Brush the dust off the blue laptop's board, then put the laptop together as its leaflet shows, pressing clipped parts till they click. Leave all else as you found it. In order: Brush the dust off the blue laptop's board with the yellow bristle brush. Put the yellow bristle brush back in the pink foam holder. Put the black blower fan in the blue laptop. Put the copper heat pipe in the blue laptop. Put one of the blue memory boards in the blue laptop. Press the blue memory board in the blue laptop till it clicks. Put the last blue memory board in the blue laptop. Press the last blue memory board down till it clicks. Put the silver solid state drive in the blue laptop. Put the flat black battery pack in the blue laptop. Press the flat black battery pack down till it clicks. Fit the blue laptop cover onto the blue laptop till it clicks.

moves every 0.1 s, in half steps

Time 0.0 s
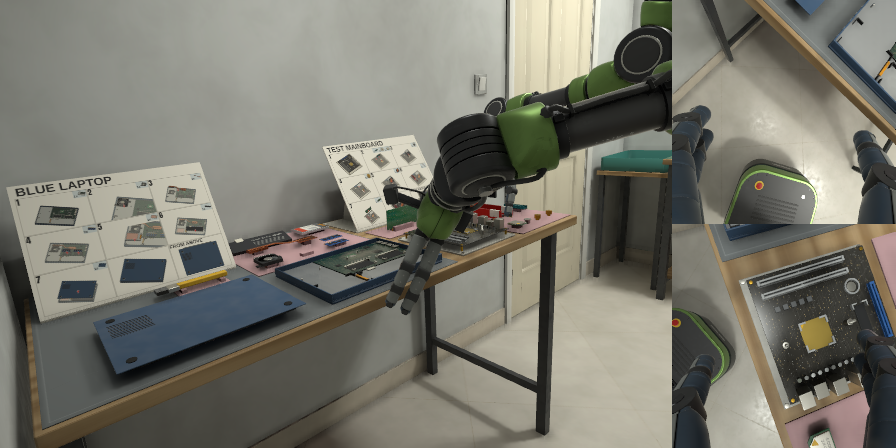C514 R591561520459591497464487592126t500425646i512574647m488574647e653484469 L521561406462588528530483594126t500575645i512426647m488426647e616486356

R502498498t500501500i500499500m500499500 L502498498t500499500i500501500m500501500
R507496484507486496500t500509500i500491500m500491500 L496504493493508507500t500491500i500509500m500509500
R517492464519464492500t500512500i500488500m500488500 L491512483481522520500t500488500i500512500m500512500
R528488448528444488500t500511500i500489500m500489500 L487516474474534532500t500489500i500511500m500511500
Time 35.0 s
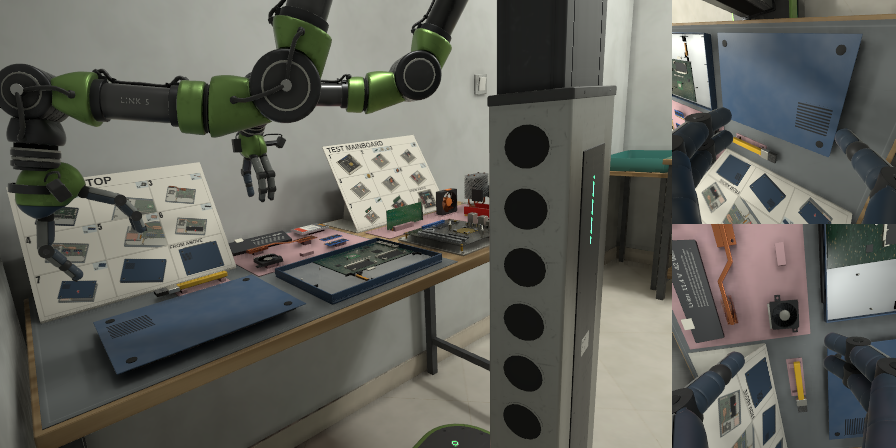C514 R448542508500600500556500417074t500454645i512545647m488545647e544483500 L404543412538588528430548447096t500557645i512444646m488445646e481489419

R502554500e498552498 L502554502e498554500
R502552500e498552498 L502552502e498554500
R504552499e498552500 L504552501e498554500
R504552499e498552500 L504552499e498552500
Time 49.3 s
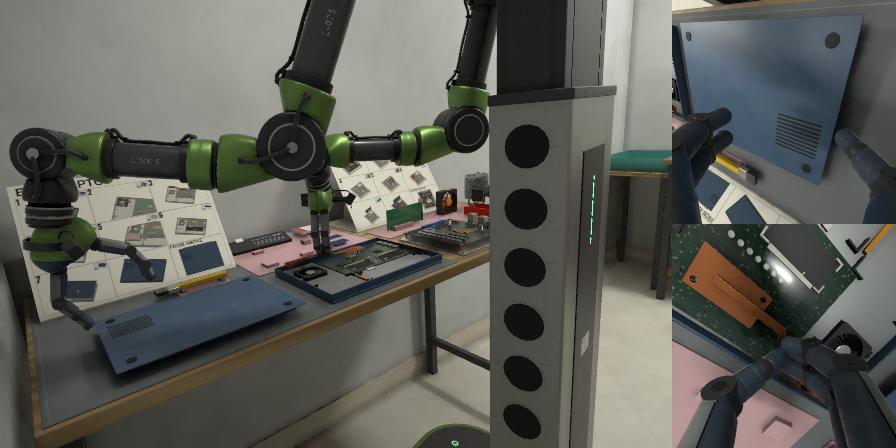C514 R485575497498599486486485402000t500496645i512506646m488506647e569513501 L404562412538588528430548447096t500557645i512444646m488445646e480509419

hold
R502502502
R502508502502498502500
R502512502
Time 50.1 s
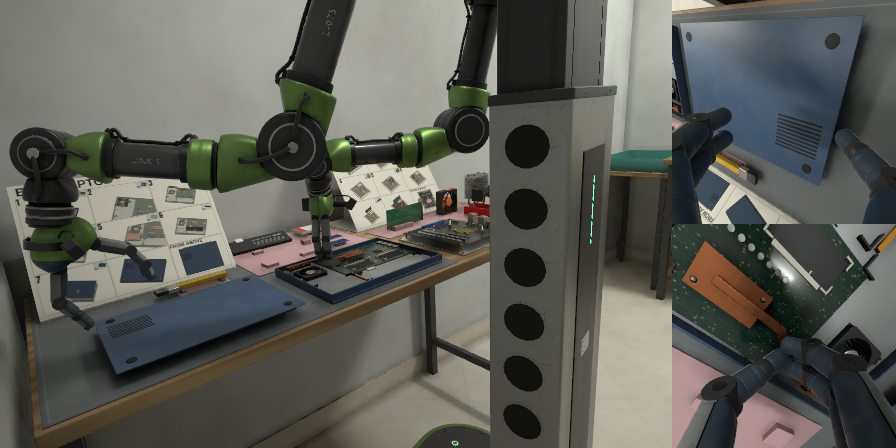C514 R485578497498599486487486402000t500496645i512506646m488506647e569513501 L404562412538588528430548447096t500557645i512444646m488445646e480509419

hold
hold
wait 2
Rt500505497i500496498m500495497
Rt500496499i500503499m500503499
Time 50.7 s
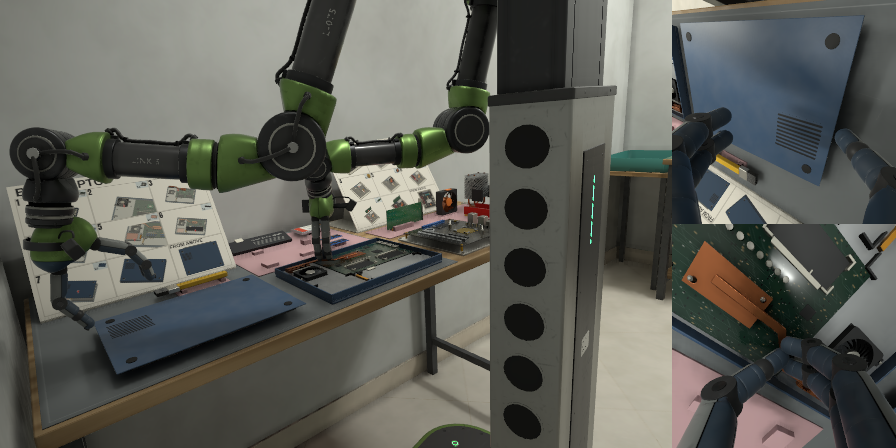C514 R485579497498599486487486402000t500496645i512506646m488506647e569513501 L404562412538588528430548447096t500557645i512444646m488445646e480509419

Rt500490501i500507501m500508500
Rt500489501i500508501
hold
hold
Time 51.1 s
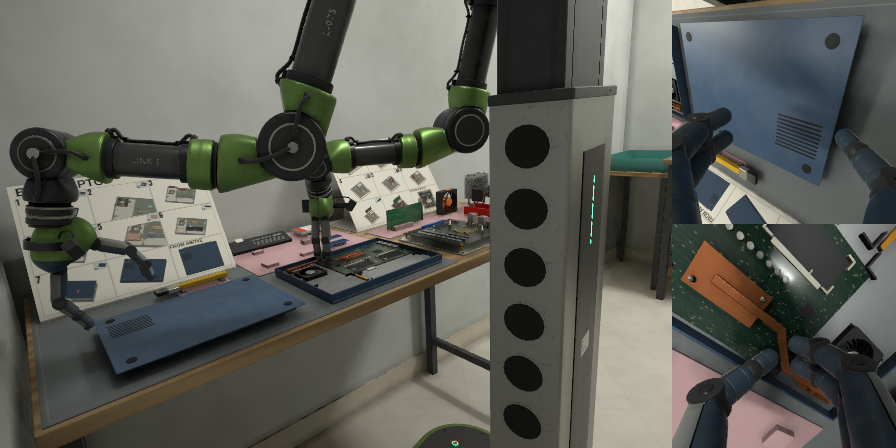C514 R485579497498599486487486402011t500485645i512513647m488513647e569513501 L404562412538588528430548447096t500557645i512444646m488445646e480509419

Rt500499500
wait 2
R505464505500496500500t500493500i500508500m500508500
R505432515500492500500
R510428539504480501500
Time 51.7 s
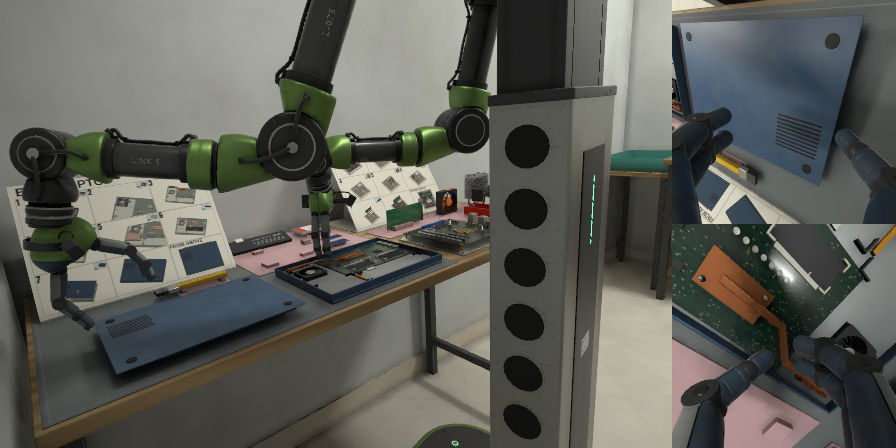C514 R485574498498599486489486402021t500480645i512519647m488518647e570513501 L404562412538588528430548447096t500557645i512444646m488445646e480509419

R512452559506468501500t500497500
R515478575508460500500
R516492580509456502500
R516496580509456502500
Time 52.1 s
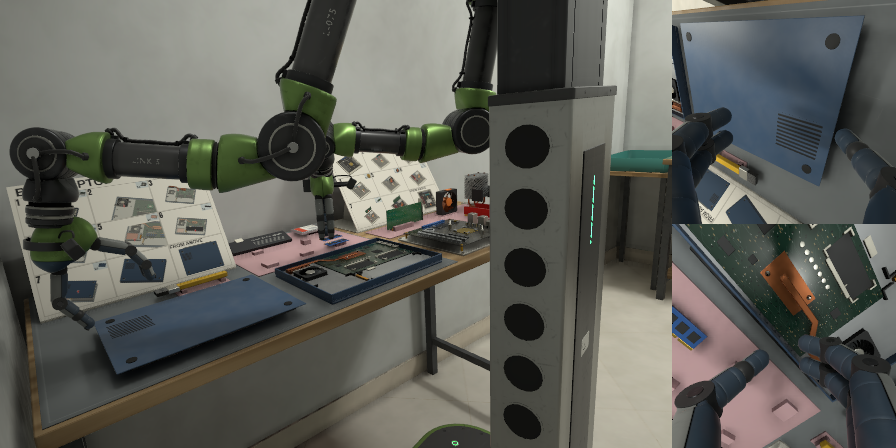C514 R487568509500599490510490401027t500477645i512522647m488521647e575514503 L404562412538588528430548447096t500557645i512444646m488445646e480509419

R516498580509456502500
R514498581509456502500
R516500580509456502500
R516500580509454504500
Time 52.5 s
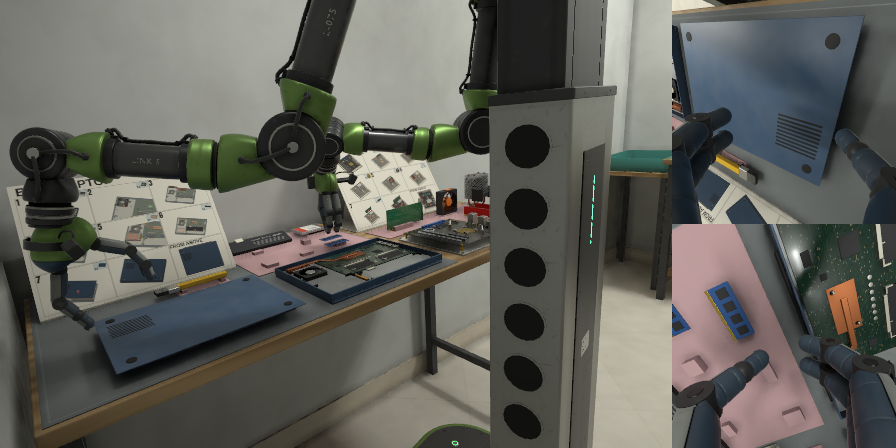C514 R489568523501600494536494407027t500477645i512522647m488521647e581515504 L404562412538588528430548447096t500557645i512444646m488445646e480509419

R515500579509456504500
R513504569509462502500
R511508555507470503500
R509508533
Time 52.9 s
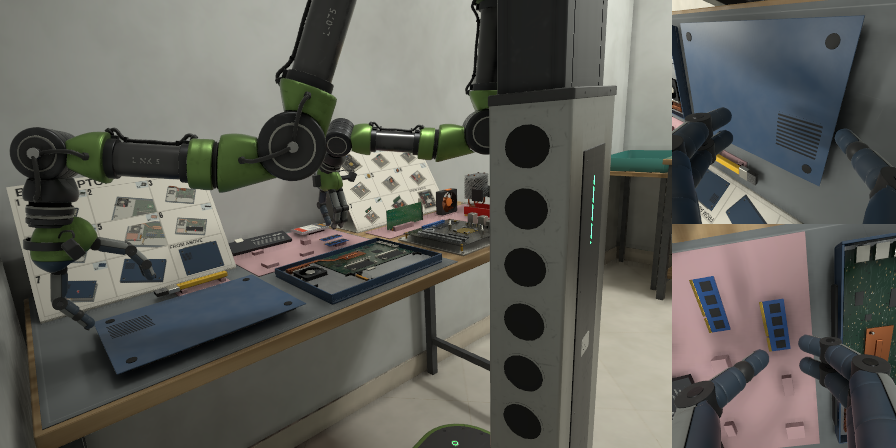C514 R491569536501600499557499418027t500477645i512522647m488521647e585515505 L404562412538588528430548447096t500557645i512444646m488445646e480509419

R505504515502492502500
hold
hold
hold
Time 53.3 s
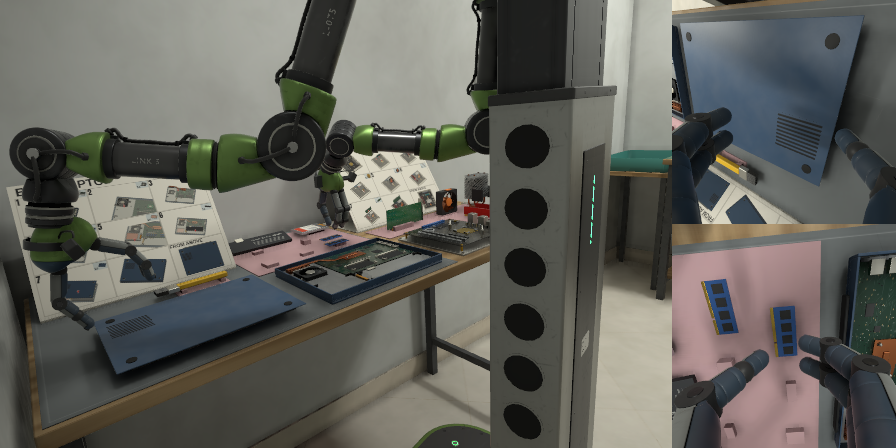C514 R491569538500600500560500420027t500477645i512522647m488521647e586515505 L404562412538588528430548447096t500557645i512444646m488445646e480509419

R506530501
R509560502
R509568502
R506552501
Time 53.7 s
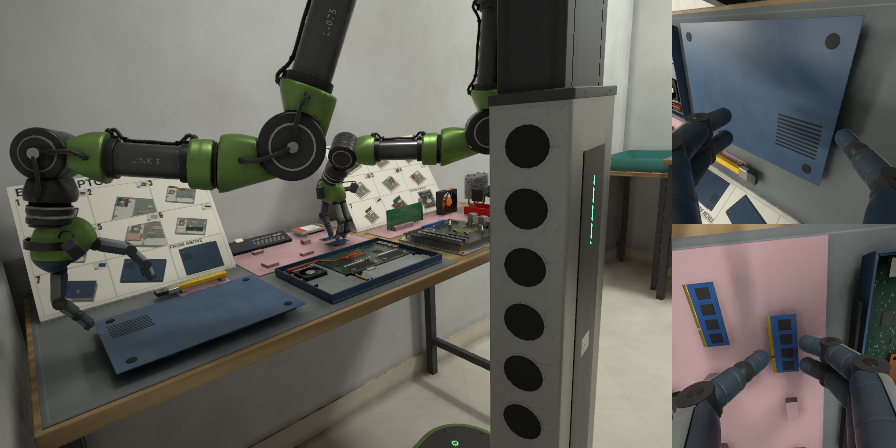C514 R492578538500600500560500420027t500477645i512522647m488521647e586515505 L404562412538588528430548447096t500557645i512444646m488445646e480509419

R502528502
hold
R502502500
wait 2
Rt500505500i500494500m500495500
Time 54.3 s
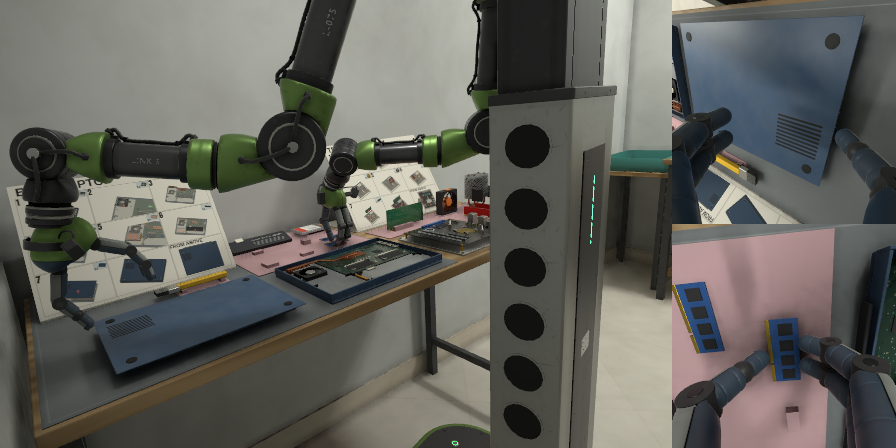C514 R492580538500600500560500420027t500477645i512522647m488521647e586515505 L404562412538588528430548447096t500557645i512444646m488445646e480509419

hold
Rt500505500i500494500m500495500
Rt500505500i500499500m500494500
Rt500505500m500499500
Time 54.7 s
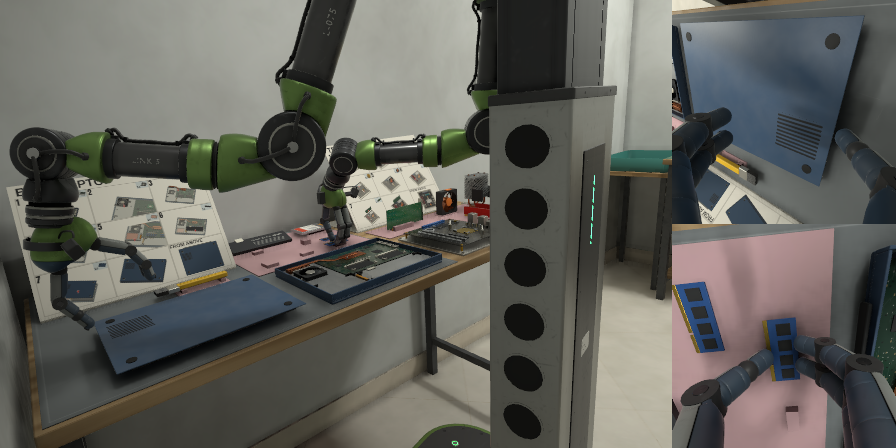C514 R492580538500600500560500420018t500482646i512517647m488517647e586515505 L404562412538588528430548447096t500557645i512444646m488445646e480509419

Rt500505500
Rt500506500
Rt500506499m500500499
Rt500503498i500496498m500495498
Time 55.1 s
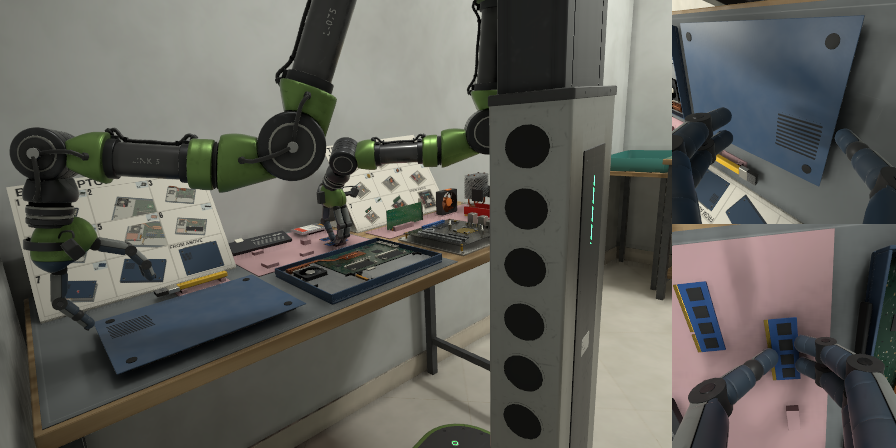C514 R492580538500600500560500420015t500486646i512518647m488518647e586515505 L404562412538588528430548447096t500557645i512444646m488445646e480509419

Rt500506497i500493498m500492498
R504498499t500509495i500490497m500490497
R504476499t500509496
R505454493
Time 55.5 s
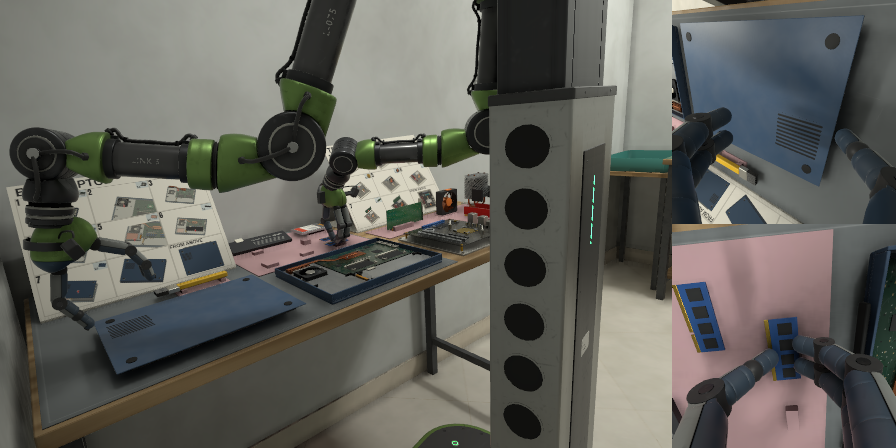C514 R492579538500600500560500420013t500486645i512516647m488516647e586515505 L404562412538588528430548447096t500557645i512444646m488445646e480509419

R511446463503502504500i500492497
R522456426507502503500
R531474396507500505500
R536486383507500505500
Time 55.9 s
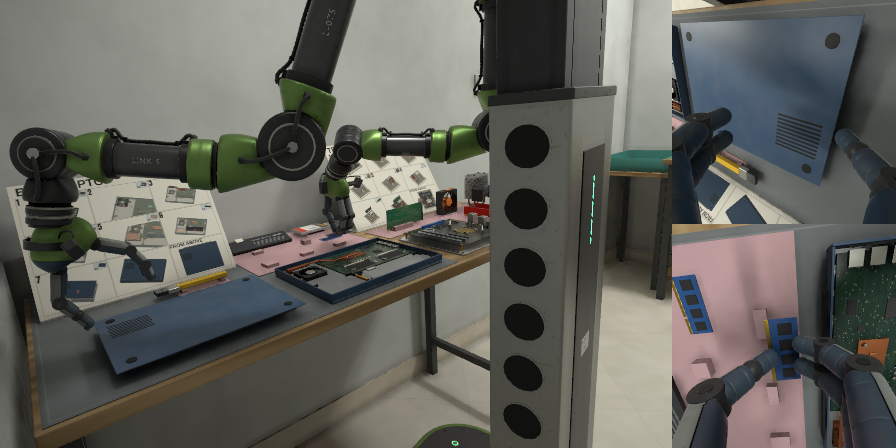C514 R494572528498600503559503420013t500486645i512516647m488516647e592515504 L404562412538588528430548447096t500557645i512444646m488445646e480509419

R535494377507500507500
R535498377507500507500
R535500377507500507500
R535500377507500505500
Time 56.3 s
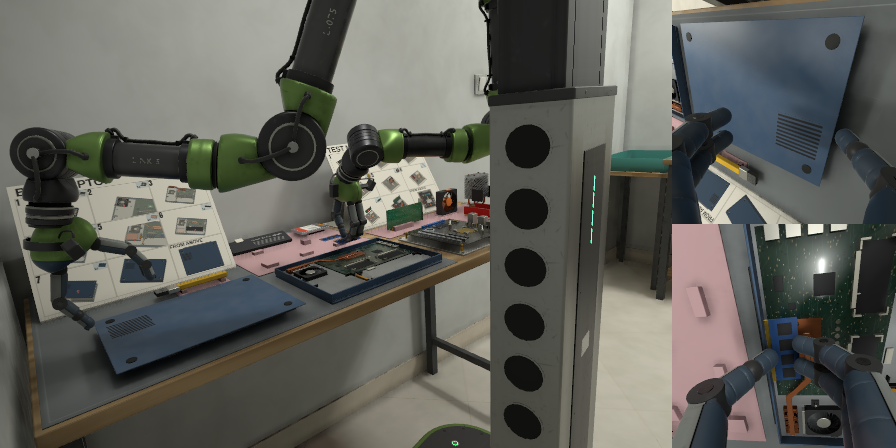C514 R500571507494600508559510420013t500486645i512516647m488516647e599515506 L404562412538588528430548447096t500557645i512444646m488445646e480509419

R535500375507500505500
R532504382507500505500
R524520414
R515536452
